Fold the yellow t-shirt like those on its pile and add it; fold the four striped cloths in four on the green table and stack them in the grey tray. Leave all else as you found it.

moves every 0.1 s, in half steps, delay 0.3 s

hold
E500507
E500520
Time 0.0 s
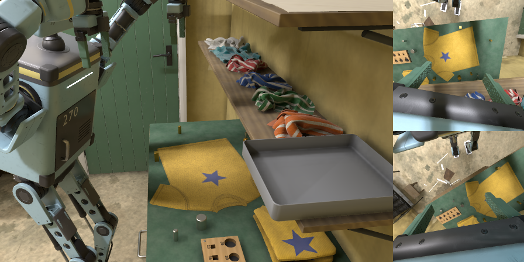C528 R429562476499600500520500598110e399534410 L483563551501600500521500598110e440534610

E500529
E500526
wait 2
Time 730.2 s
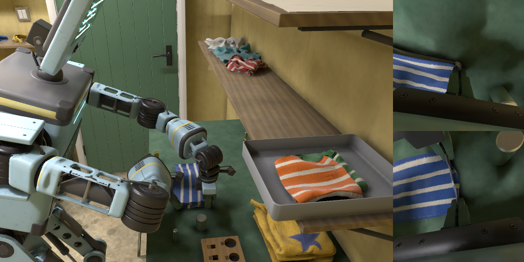C528 R486697474546588510506508401003e471627395 L512697477500600505506505400003e457627526

hold
R500494500498500500500 L498502498
R500488500496500500500 L498496498498500502500
R500480502494500499500 L498488500496500502500
R500474504492500499500 L500478502494500501500
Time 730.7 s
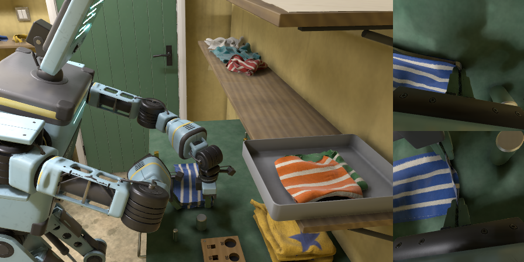C528 R486697474546588510506508401003e471627395 L512697477500600505506505400003e457627526

R499466508490500499500 L501468506492500499500
R499460510486500498500 L501464510490502499500
R501460512484500498500 L498462514486500500500
R500462516484500498500e509470543 L498462516484500500500
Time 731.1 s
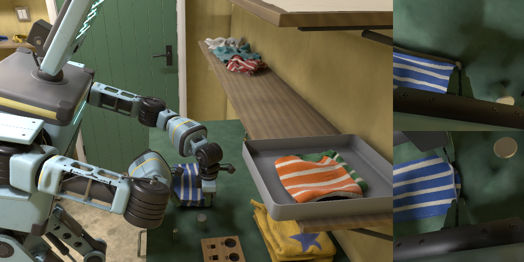C528 R486693474547588506506504400003e472624397 L511694477499600503506503400003e458626529

R500470514486502498500e507472541 L500468516486500500500
R501476512488502499500e504480535 L500476514488500501500
R499482510490500501500 L499484510492500499500
R499488508494500501500 L499488508494500499500
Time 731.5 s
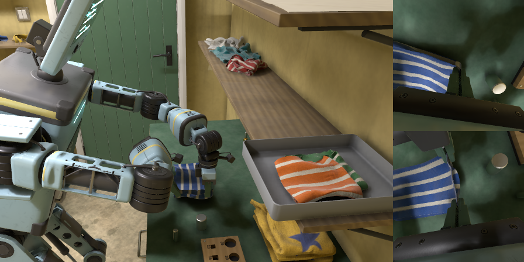C528 R486684477548588497506493400003e474619405 L511686479500600493505493400003e459623539

R500494504 L500494504
hold
hold
hold
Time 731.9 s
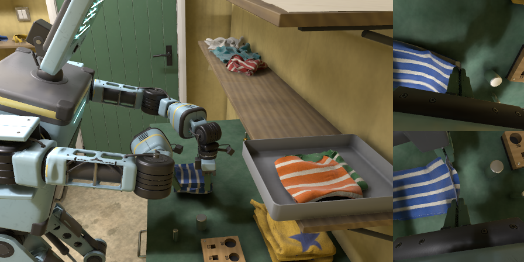C528 R486680479547588490505486401003e475615411 L511682482500599486505486401003e458622546

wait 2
L500500500 B500503500
B500508500
B501514500
B501519500
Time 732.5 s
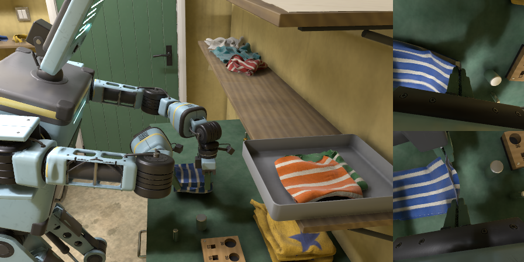C528 R486680480547588490505486401003e475615411 L511681482500599486505486401003e458622546

R500500502498500500500 B501524500
B501528500
R500500502 B502531500
B502533500
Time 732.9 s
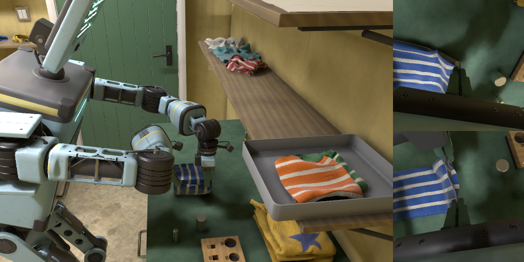C528 R485680485547588491505487401003e474615416 L511681487500599486505486401003e458622551

B501535501
B501536501
B502535500
B502534500
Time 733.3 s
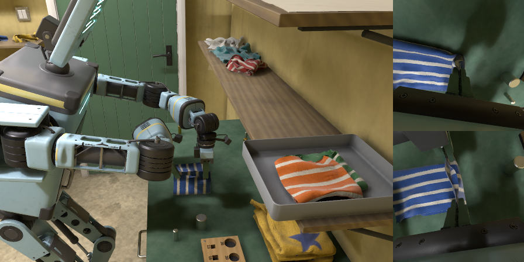C528 R484680498548587490505486401003e473615430 L510681501500599486505486401003e457622565

B501532500
B501529500
B501525500
B501521500
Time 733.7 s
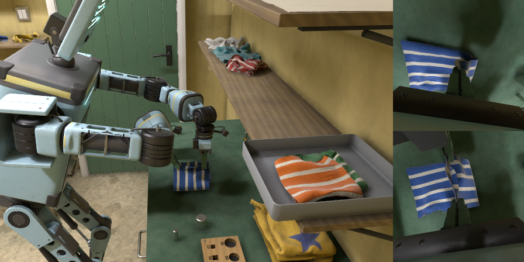C528 R483680514548587490505486401003e472615446 L509681517500599486505486401003e456622580

B501516500
B501510500
B500505500
hold
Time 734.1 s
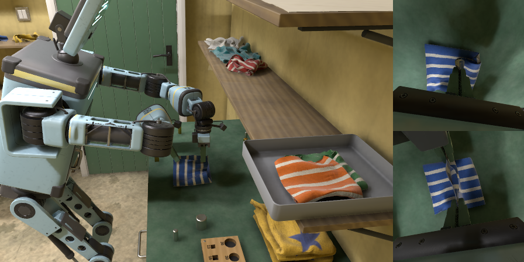C528 R482680526548587490505486401003e471615457 L508681528500599486505486401003e455622592

hold
hold
hold
R500502504 L502502504498500500500
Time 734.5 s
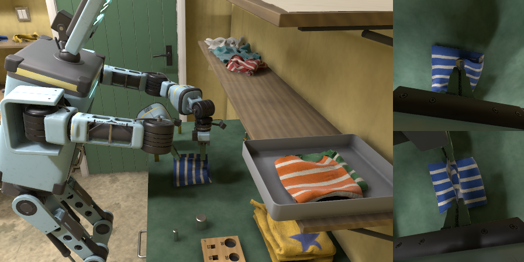C528 R482680529547587490505486401003e471615460 L508681531500599486505486401003e455622595

R499506506498500500500 L501506508496500500500
R501510510498498500500 L501510512494498499500
R500512514498498500500 L502512514490498499500
R500516518496498500500 L504516517488498499500
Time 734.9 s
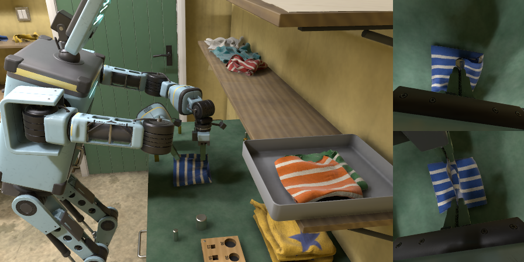C528 R482680529547587490505486401003e471615460 L508682531500599486505486401003e455622595

R502522520496498500500 L504522519486498498500
R500524518496498502500 L504526519488498499500
R500524514496500504500 L502526514490498499500
R499522510496500504500 L503524512492500499500
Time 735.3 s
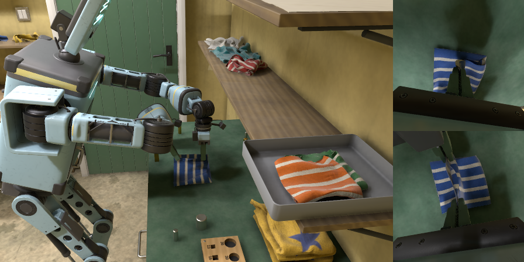C528 R482683532548587489506484402003e471617464 L508684534501598479506479402003e453625600

R499520508496500504500 L503520508494500499500
R499514506 L501516506494500499500
R498510504498500502500 L502510504
L502506502
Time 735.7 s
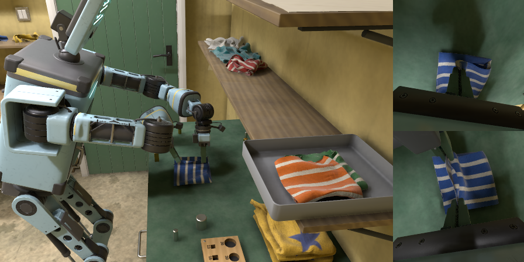C528 R482688535546588486507481402003e470620469 L509690538502596472507472404003e451629604

hold
hold
hold
R498500502502500500510 L500500500502500498510
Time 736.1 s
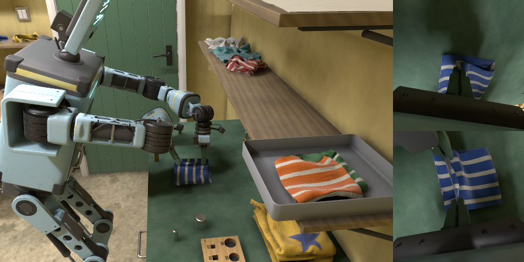C528 R482690536545588485507479402003e469621471 L509692539502595469507469405003e450631605

R498498504502500500508 L500500502504500498508
R500498504504502500500 L500498504506500501500
R501498506506502501510 L499498506508500501510
R499498508508500501500 L501500508512500501500
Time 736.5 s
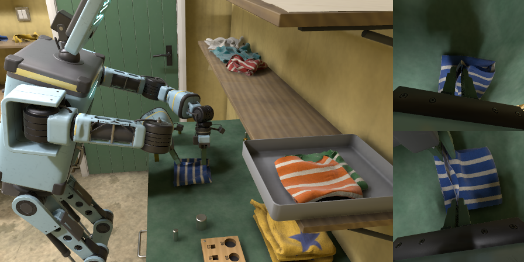C528 R482690536545588486507480402010e469621471 L509692539502595470507470405013e450631605

R499498510508500501521 L501500508514500500515
R499498510508500501500 L499498510514500500500
R499498510508500501507 L499498510512500501507
R497498510508500501500 L499498508512500501500
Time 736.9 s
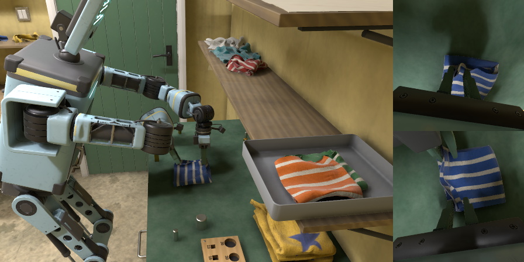C528 R482690538545589489507485401028e469622470 L509692540502597477507477403028e451629604

R497498508508500501503 L499498506510500501504
R499498506506500501500 L499498506508500501500
hold
R500500502 L500500502502500500500
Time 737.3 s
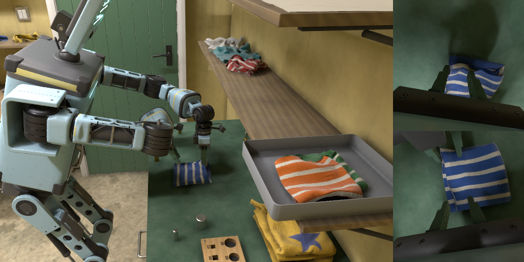C528 R482690540544590495507491401042e469622469 L509692542501599486507486401042e452627602

hold
hold
hold
hold
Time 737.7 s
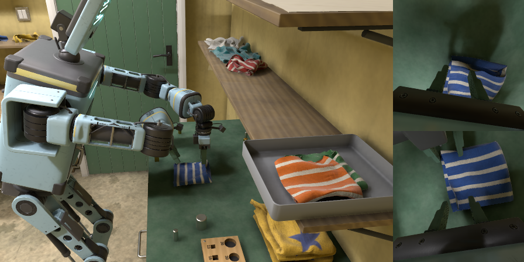C528 R482689540544590496507493401042e469623468 L509692543501599489507489401042e452626601

hold
L498502498
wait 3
R500492502504500500500 L500492502504500498500
R500484504506500501500 L500484504506500499500
R502476504506500499500 L501474506510500501500
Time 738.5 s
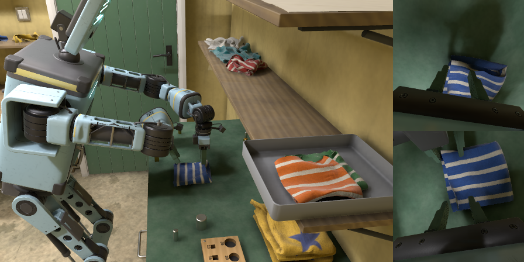C528 R482689540544590496507492401042e469623468 L509692543501599489507489401042e452627601

R502470504508498499505 L499466510512500501500
R502466500508498499500 L498460518510502499500
R503468492508500497505 L495458526508504497497
R506470485507500495500e505478474 L490460533504506496500
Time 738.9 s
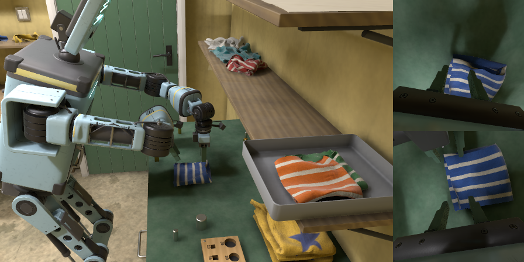C528 R482685541544590500507497400042e470621467 L509688544501600495507495400042e453624600

R509474477503500492503 L486464537502506496500
R512480469503500492500 L483470540501506494500
R510486465503502494503 L481474540501506494497
R510488465503502494500 L481472540498508496500
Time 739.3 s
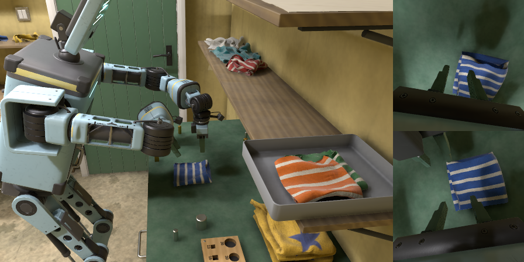C528 R483678539547588506508502400052e471618462 L507679550503600500504500400039e453619605

R512492467503500494503 L479474540498508496500
R514498469503500492500 L477474540499512492500
R516502470503500490503 L476474537499516488497
R518508470501500488500 L474474535498518486500
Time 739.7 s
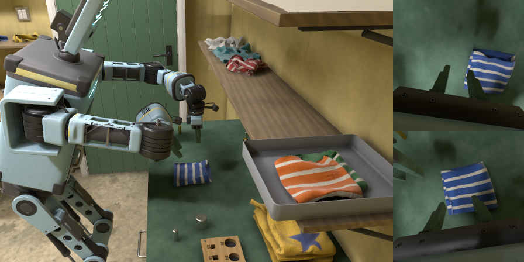C528 R485675531552585507507504400058e471615454 L503672559508600500498500400036e450616617

R519514472501500488500 L472474533498520486500
R521520472503502488500e495506473 L470476533498520486500
R523524472503502488504 L470478531498520486497
R521522476503500490500 L473482525497518488500
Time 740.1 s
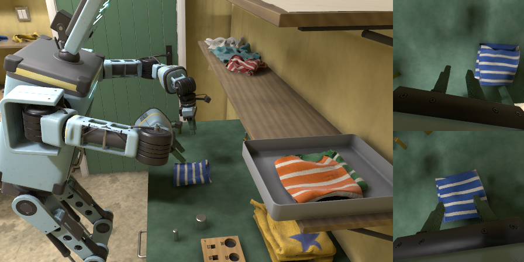C528 R489676525558581508508505400061e470616446 L497667567518598497486499401033e443613629

R516522482503500492500 L478486520497514490500
R514518485503500494500 L480490516499510494500
R509514489500500496500 L485494510498506496500
L493496505
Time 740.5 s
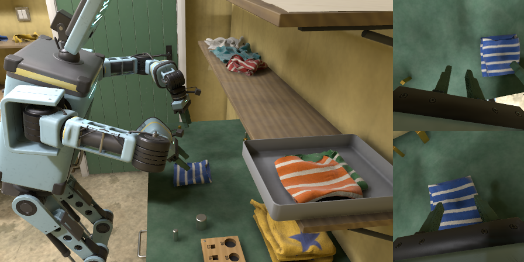C528 R493681519564576510507507401065e469618441 L491662573527596492472500404030e434612641

R502502498 L500500502500502500500
hold
L500500500
hold
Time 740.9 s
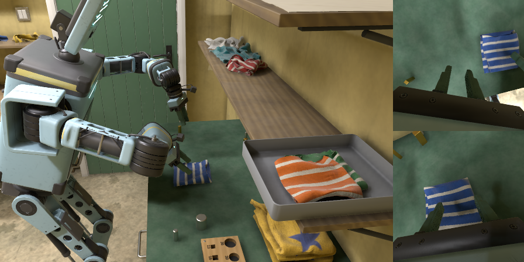C528 R495683517566574510507507401065e468620439 L488661575530595490468500405030e430611645

R500502498500500498500
R500508496
R501514494500500498500
R503516492500500496503
R503520490500500496500
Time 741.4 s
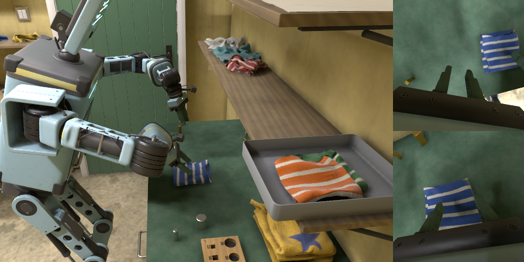C528 R495684517567574510507507401065e468620438 L489661575530595490468500405030e430611645

R503524490500502496500
R505528494500502496500e498512502
R502530496500500496500e498512504
R502524498e498512502
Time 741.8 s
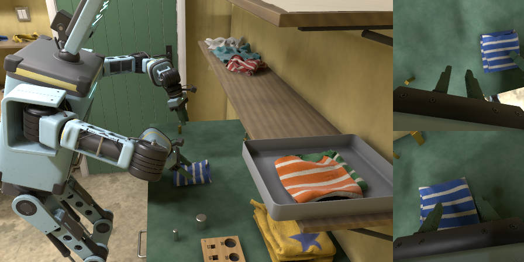C528 R496688515569572510507507401068e467622437 L489661575530595490468500405030e430611645

R500520498
R500514500
R500510500
R500506500
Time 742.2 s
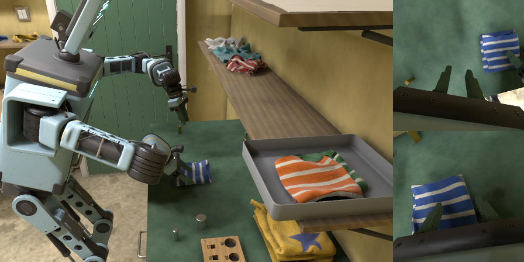C528 R497694514570570510507507401068e466625438 L489661575530595490468500405030e430611645

hold
hold
hold
R500504500
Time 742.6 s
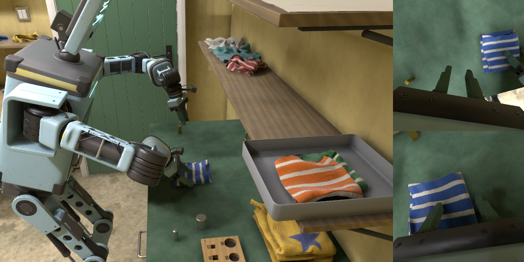C528 R497695514570570510507507401068e466627438 L489661575530595490468500405030e430611645

R500506500
R500506500
R500506500
R500506500
R500506500
R500506500
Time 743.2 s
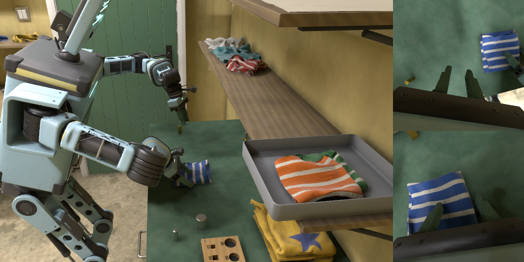C528 R497696514570570510507507401068e466628438 L489661575530595490468500405030e430611645

hold
hold
R500508500
R500508500498500502500
hold
